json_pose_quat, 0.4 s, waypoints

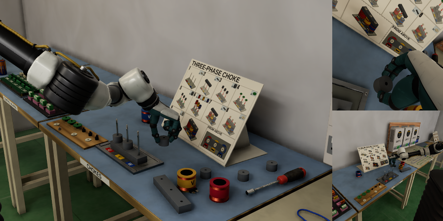R 350 -594 93, -3 4 -100, 63 -78 -5, 25, tips 15 27 124, 23 68 125, 6 67 125, -10 42 56, -22 42 51. Base. Camera -879 -887 663, 91 21 -35, 22 -98 -1
{"arm": {"position": [0.350, -0.594, 0.093], "rotation": [0.023, -0.943, -0.332, 0.007], "gripper": 0.025, "thumb": [0.015, 0.027, 0.124], "index": [0.023, 0.068, 0.125], "middle": [0.006, 0.067, 0.125], "ring": [-0.010, 0.042, 0.056], "little": [-0.022, 0.042, 0.051]}, "base": [0.000, 0.000, 0.000]}

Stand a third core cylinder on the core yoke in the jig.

{"arm": {"position": [0.342, -0.535, 0.149], "rotation": [0.006, -0.981, -0.195, 0.002], "gripper": 0.011, "thumb": [0.017, 0.044, 0.119], "index": [0.022, 0.060, 0.123], "middle": [0.006, 0.060, 0.123], "ring": [-0.010, 0.044, 0.056], "little": [-0.021, 0.042, 0.051]}}
